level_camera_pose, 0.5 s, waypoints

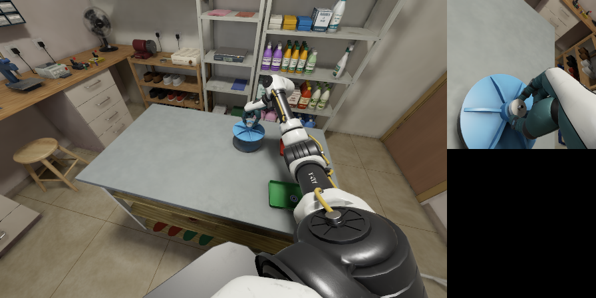R 139 488 639, 1 100 -1, -92 1 38, 13, tips 16 28 124, 16 67 125, 6 45 63, -10 41 57, -22 41 52. Base. Head -33 45. Camera 1460, 1 73 69, 100 -1 0
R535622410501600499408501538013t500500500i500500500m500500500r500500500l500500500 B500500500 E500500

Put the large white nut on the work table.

R534621410500600499403500523000t499514496i502484495r500501499 B500500501
